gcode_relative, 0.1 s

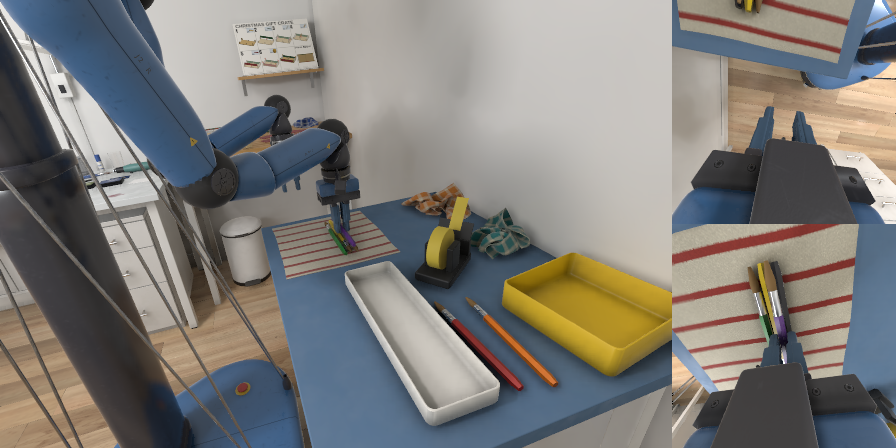R 442 64 32, 0 0 -100, 100 4 0, 12. L 350 290 82, 0 -17 -98, -100 -4 1, 29. Base. Camera 275 -688 397, 18 89 -42, 97 -24 -10

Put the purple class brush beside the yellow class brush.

T1 G91 G1 X0.0 Y0.0 Z-0.7 A0.0 B0.0 C0.0 S7.3
